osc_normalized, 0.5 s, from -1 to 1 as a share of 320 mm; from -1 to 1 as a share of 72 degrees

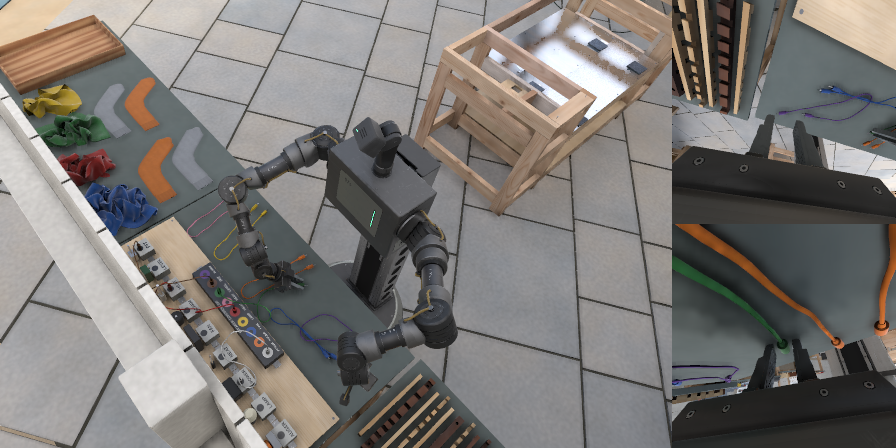R 355 -20 16, -58 42 -70, -58 -81 0, 24. L 463 429 242, -34 -6 -94, 18 -98 0, 27. Base. Camera 923 640 1745, -41 -38 -83, -77 63 9

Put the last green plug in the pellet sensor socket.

[0.016, -0.015, 0.034, 0.000, 0.000, 0.000, 1.00, 0.000, 0.000, 0.000, 0.000, 0.000, 0.000, 0.50, 0.000, 0.000, 0.000]
